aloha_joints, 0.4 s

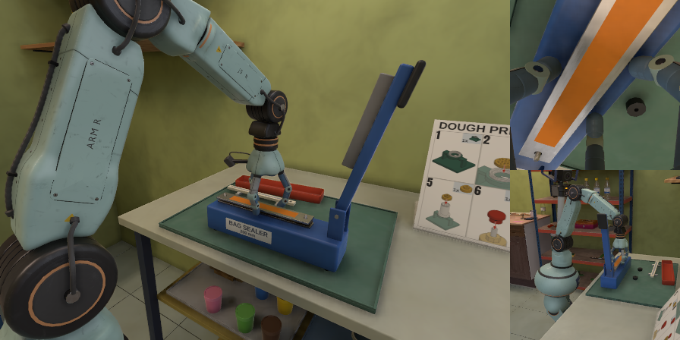R joints 31 11 107 4 57 -13, 379 -223 106, 0 0 -100, 94 -34 0, 65, tips 0 -41 147, 35 20 146, -35 20 147. Torso joints 298. Base. Camera -266 -315 423, 93 17 -33, 18 -98 1
[0.537, 0.199, 1.860, 0.067, 0.987, -0.226, 0.46, 0.000, -0.041, 0.147, 0.035, 0.020, 0.146, -0.035, 0.020, 0.147, 0.298, 0.000, 0.000, 0.000]

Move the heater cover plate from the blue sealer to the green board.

[0.538, 0.200, 1.860, 0.067, 0.986, -0.227, 0.38, 0.000, -0.035, 0.147, 0.031, 0.018, 0.146, -0.029, 0.017, 0.147, 0.298, 0.000, 0.000, 0.000]
